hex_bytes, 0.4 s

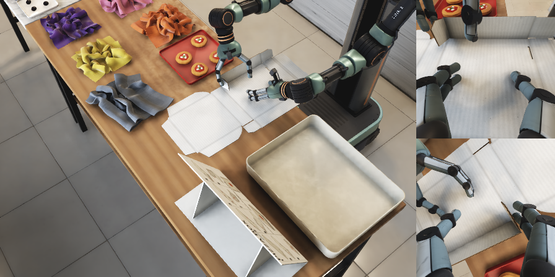R 71 1269 1148, 22 88 -42, -97 18 -14, 93, tips 0 -54 146, 12 56 147, -12 57 147. L 169 1312 1129, -51 63 59, 80 8 60, 90, tips 0 55 145, 12 -52 147, -12 -53 146. Base. Camera 2133, -2 82 56, 100 3 0

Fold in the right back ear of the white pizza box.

63276F7A97E988D7F045480079A7F58008357F180083E7F28008008008008008004F2800800800800800800800800800800800800
